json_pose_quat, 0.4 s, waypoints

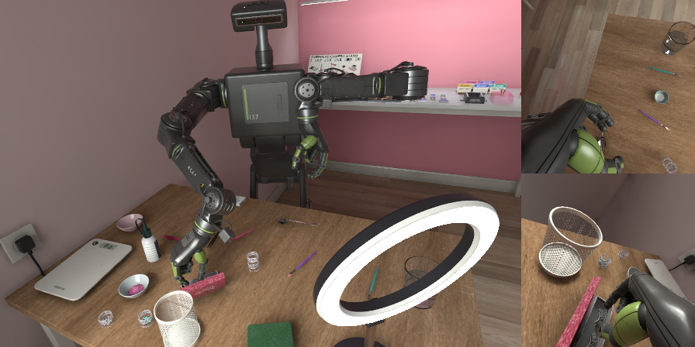R 635 -168 36, -1 -1 -100, 50 -86 1, 11, tips 15 28 124, 15 64 125, 6 43 74, -10 41 66, -21 39 60. L 402 127 226, 43 -48 -77, 29 -73 62, 47, tips 15 -16 124, 24 -77 125, 6 -78 125, -10 -40 66, -21 -39 59. Base. Camera 1202 111 621, -89 -12 -45, -10 99 -8
{"right": {"position": [0.635, -0.168, 0.036], "rotation": [0.004, 0.965, 0.260, -0.004], "gripper": 0.011, "thumb": [0.015, 0.028, 0.124], "index": [0.015, 0.064, 0.125], "middle": [0.006, 0.043, 0.074], "ring": [-0.010, 0.041, 0.066], "little": [-0.021, 0.039, 0.060]}, "left": {"position": [0.402, 0.127, 0.226], "rotation": [0.299, 0.916, 0.213, 0.164], "gripper": 0.047, "thumb": [0.015, -0.016, 0.124], "index": [0.024, -0.077, 0.125], "middle": [0.006, -0.078, 0.125], "ring": [-0.010, -0.040, 0.066], "little": [-0.021, -0.039, 0.059]}, "base": [0.000, 0.000, 0.000]}

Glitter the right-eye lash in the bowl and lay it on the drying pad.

{"right": {"position": [0.635, -0.168, 0.028], "rotation": [0.004, 0.965, 0.261, -0.004], "index": [0.015, 0.065, 0.125], "little": [-0.021, 0.040, 0.059]}, "left": {"index": [0.024, -0.078, 0.125]}}
